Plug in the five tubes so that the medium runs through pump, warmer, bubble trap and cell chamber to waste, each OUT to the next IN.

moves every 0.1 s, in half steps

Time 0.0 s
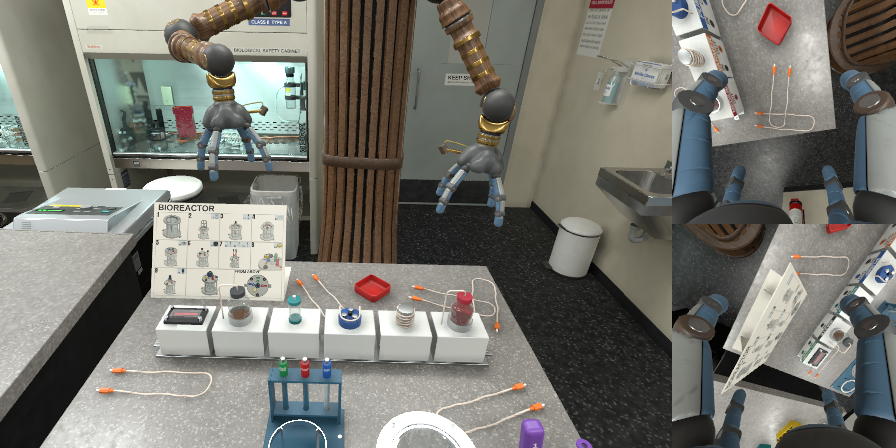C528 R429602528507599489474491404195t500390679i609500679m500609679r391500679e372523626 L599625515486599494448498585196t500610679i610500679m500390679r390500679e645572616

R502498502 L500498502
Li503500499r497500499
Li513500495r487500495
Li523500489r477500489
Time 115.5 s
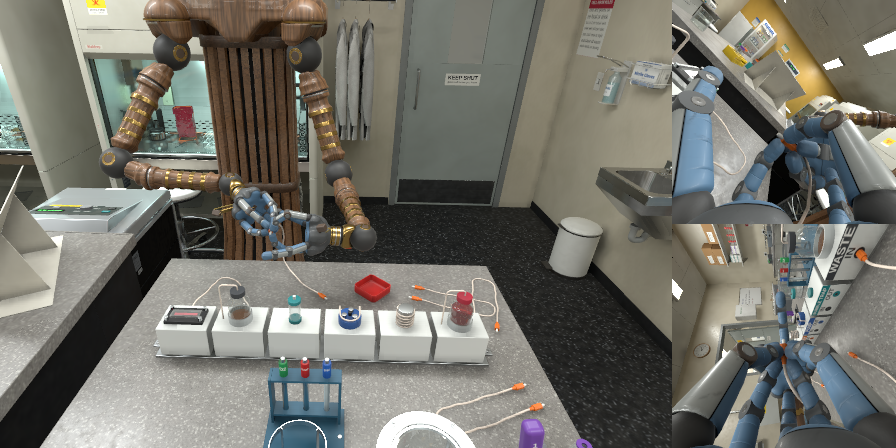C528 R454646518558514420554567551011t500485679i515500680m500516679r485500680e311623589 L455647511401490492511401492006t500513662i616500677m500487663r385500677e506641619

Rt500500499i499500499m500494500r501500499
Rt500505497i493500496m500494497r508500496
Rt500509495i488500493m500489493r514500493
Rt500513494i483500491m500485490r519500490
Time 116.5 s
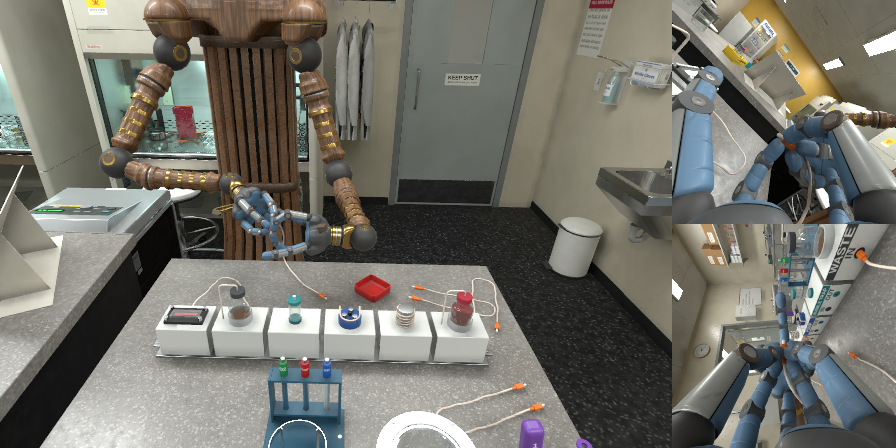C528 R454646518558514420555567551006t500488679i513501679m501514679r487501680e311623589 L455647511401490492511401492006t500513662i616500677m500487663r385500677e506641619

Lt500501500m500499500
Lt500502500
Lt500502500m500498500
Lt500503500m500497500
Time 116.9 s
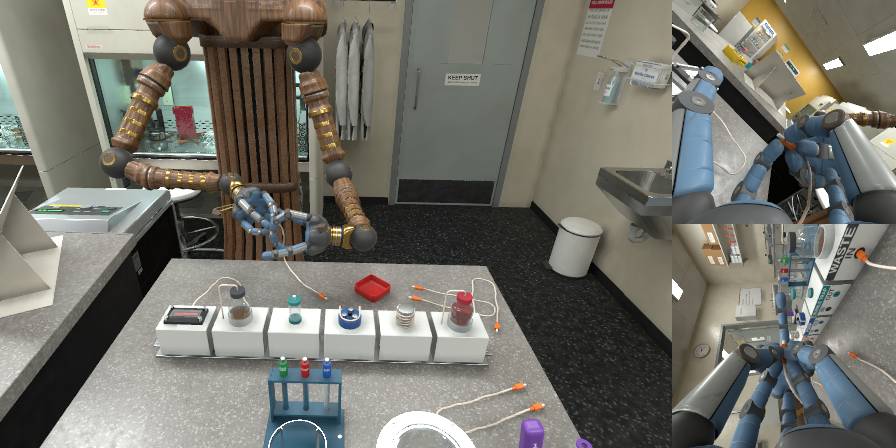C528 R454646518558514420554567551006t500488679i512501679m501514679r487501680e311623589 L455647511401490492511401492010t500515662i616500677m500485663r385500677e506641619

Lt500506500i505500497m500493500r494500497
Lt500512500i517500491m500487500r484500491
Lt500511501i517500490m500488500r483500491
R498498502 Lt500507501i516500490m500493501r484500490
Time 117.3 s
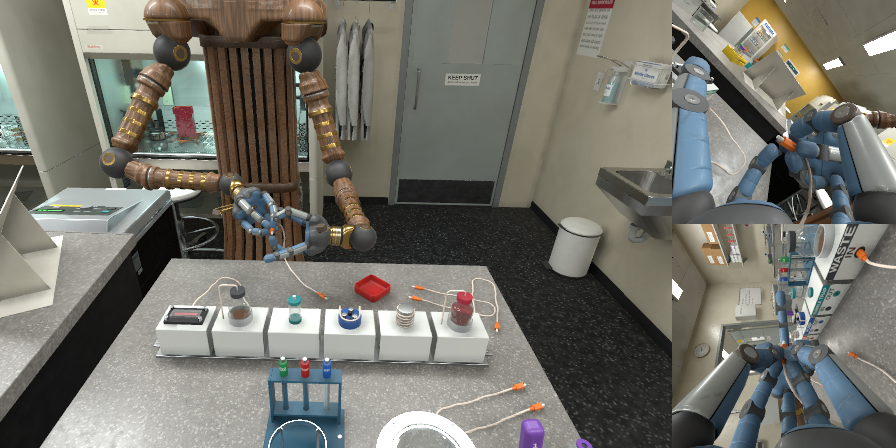C528 R454646518558514420554567551006t500488679i512501679m501514679r487501680e311623589 L455647511401490492511401492034t500526663i631500669m500473662r370500669e506641619

Li513500490r486500491
Li512500490r488500491
Li509500493r491500493
Lr496500496
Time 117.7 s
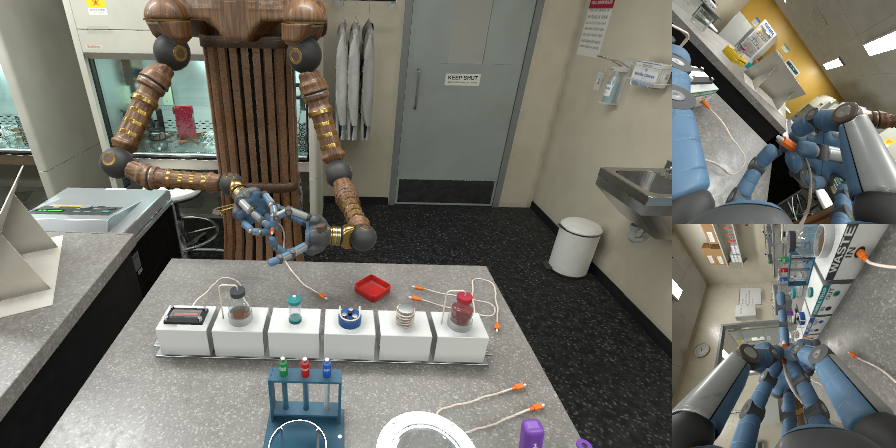C528 R454646518558514420554567551006t500488679i512501679m501514679r487501680e311623589 L455647511401490492511401492036t500528663i645500658m500472663r357500660e506641619

L502498502i502500498r496500496
L526500504r497500497
L553504507i500500499r495500496
L569506508496498498500i505500496
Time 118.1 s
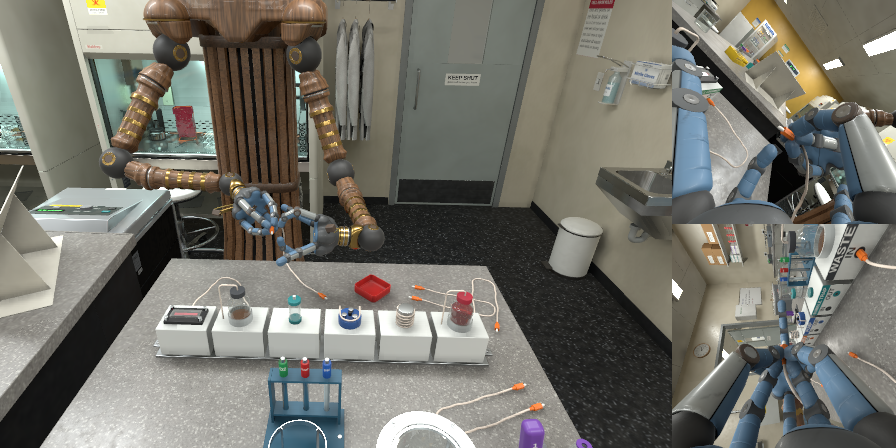C528 R454646518558514420554567551006t500488679i512501679m501514679r487501680e311623589 L463648511401490491511401492036t500528663i641500662m500472663r355500659e508640619

R498500502500500502500 L571506508490498495500i505500496r497500497e536484494
R488510497498502506500 L554504505481494489500e530488500
R477520489497504512500 L532502504475492484500
R469528484495504520500 L518502505471492482500
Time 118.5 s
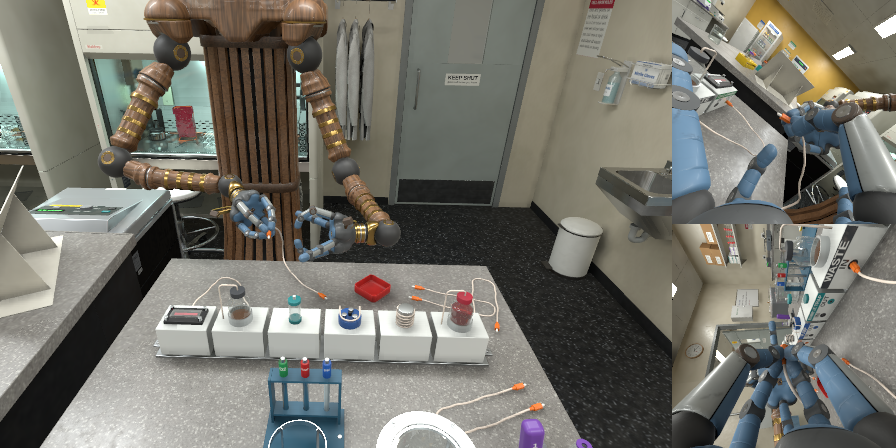C528 R451649516555517418550571549006t500488679i512501679m501514679r487501680e310622588 L474649512401498487501400508036t500528663i646500658m500472663r354500657e513639620

R465532482494504526500 L516500503469492480500
R465532482492506531500 L516500501471494480500
R469532484494506534500 L516500501471494480500
R471530484494504536500 L514500503471496480500
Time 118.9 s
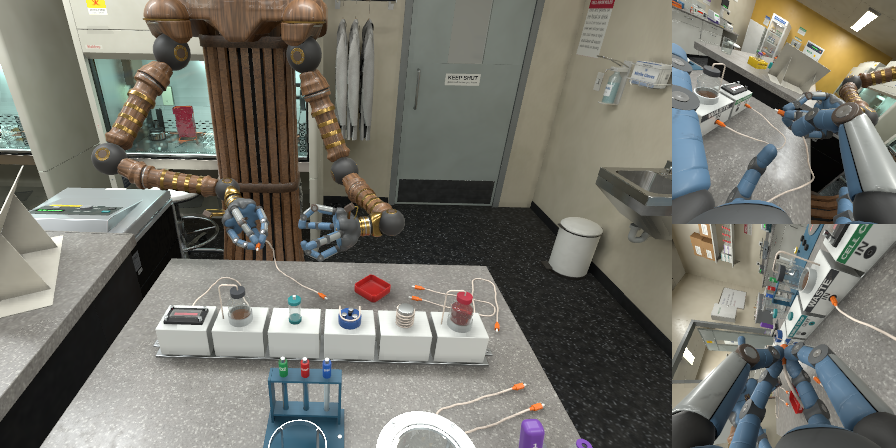C528 R444656512548524416536583544006t500488679i512501679m501514679r487501680e309617583 L477650512402508482487405528036t500528663i646500658m500472663r354500657e512640623

R471528484496504534500 L514500503471496478500
R471526486496504534500 L512500501471496478500
R471526488496504536500 L510500501471498478500
R473526486498504536500 L512502501473500478500
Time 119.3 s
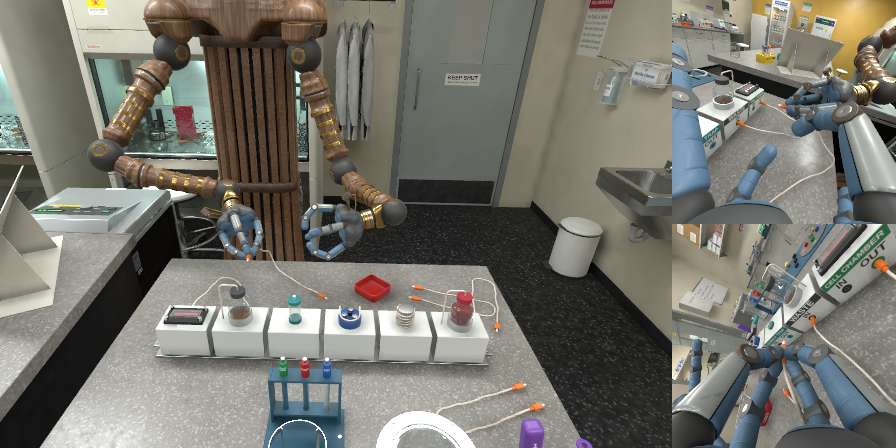C528 R437664508537533413510591539006t500488679i512501679m501514679r487501680e311612576 L481651511405521476469419550036t500528663i646500658m500472663r354500657e511641626

R475524486498502534500 L512502501473500478500
R475524486498502534500 L510502501473500478500e503502510
R475524488500500536500 L510500501472500476500
R473524486502500536500 L510500503472502476500
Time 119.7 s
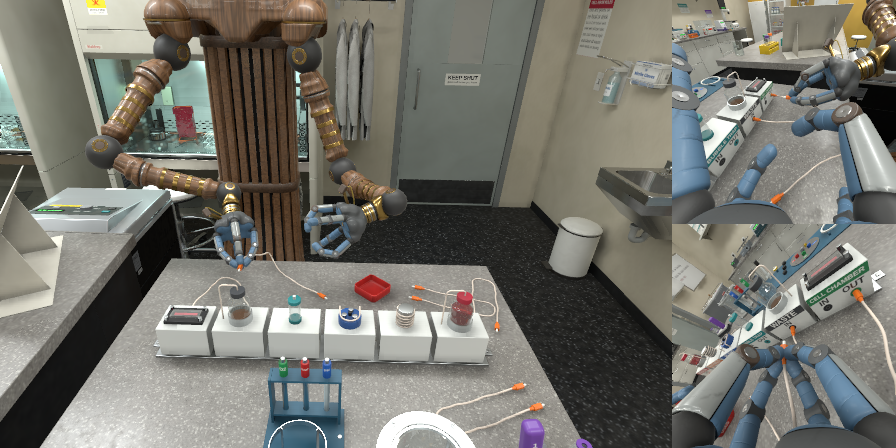C528 R432670504527541413485591538006t500488679i512501679m501514679r487501680e314606569 L484653511410532471456439566036t500528663i646500658m500472663r354500657e510642628

R473524486502500534500 L508500501472504476500
R475524486502500534500 L508502500474504476500
R473526484504498536500 L510502501474504476500
R475528482504498536500 L510500501474506476500
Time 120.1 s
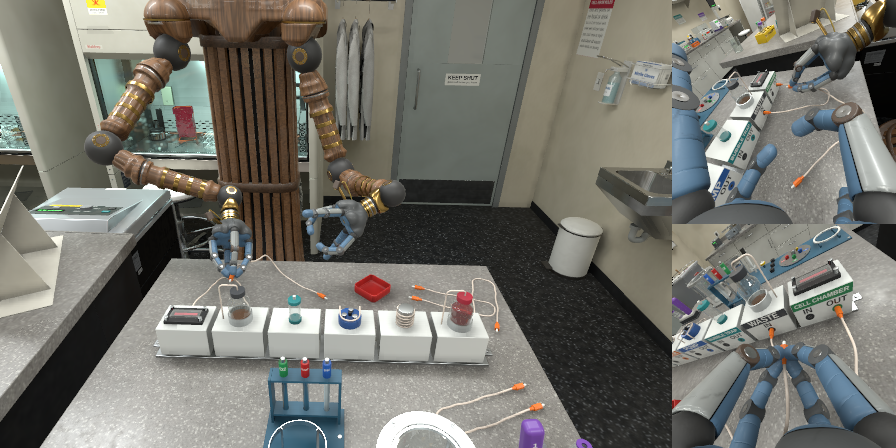C528 R425677500516548414461583539006t500488679i512501679m501514679r487501680e318601563 L487654511416542466450462578036t500528663i646500658m500472663r354500657e508643630

R473528480504498536500 L508500501476506473500
R473530478506498534500 L508502500476506473500
R472532474508496534500 L508502500476508473500
R472534468508496534500 L508502501478510473500e508498503
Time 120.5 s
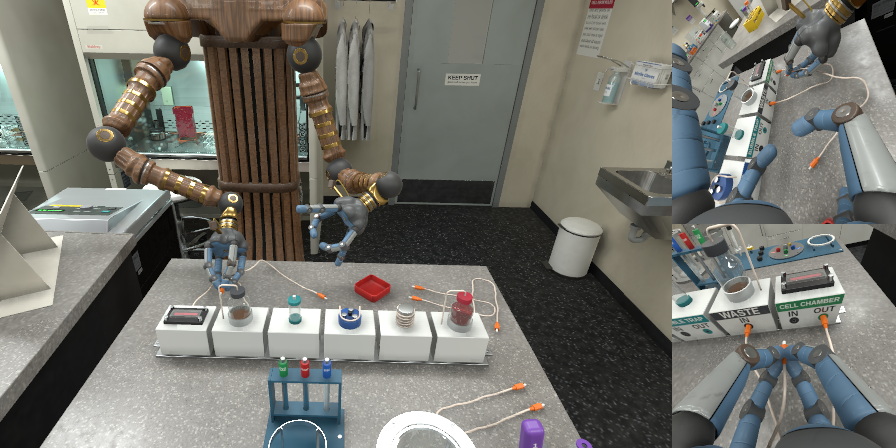C528 R420683495506554416442570541006t500488679i512501679m501513679r487501680e324596557 L489655510423551462449485585036t500528663i646500658m500472663r354500657e507643631

R474536462508496530500 L508502501478510473500e506498506
R479532455505498520500 L508502501480508475500
R485528453503498510500 L504500502485508479500
R492522462 L504500500487506483500
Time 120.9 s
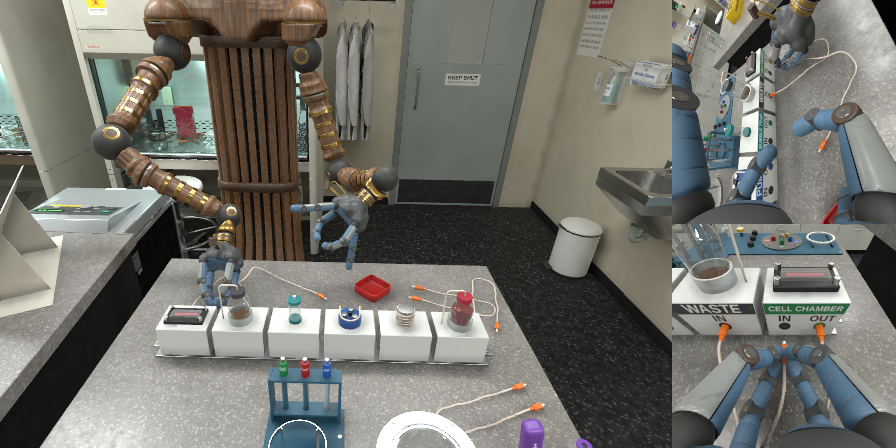C528 R416691485498557418430558542006t500488679i512501679m501513679r487501680e330593554 L492656510430559460454507589036t500528663i646500658m500472663r354500657e506644633

R496512472502500500500 L504500500491506487500
R499506488 L500500502496504492500
R498500498
hold
